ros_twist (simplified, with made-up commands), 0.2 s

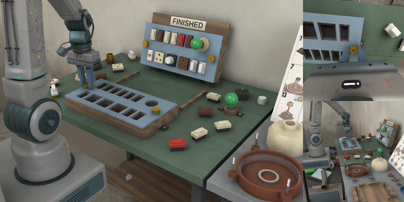R 366 156 64, 0 0 -100, -17 99 0, 25. Camera -324 -735 565, 67 58 -47, 64 -77 -4

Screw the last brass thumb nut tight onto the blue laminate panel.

twist: {linear: {x: 0.000, y: 0.000, z: 0.000}, angular: {x: -0.01, y: 0.00, z: -2.01}}
gripper: {position: 0.012}
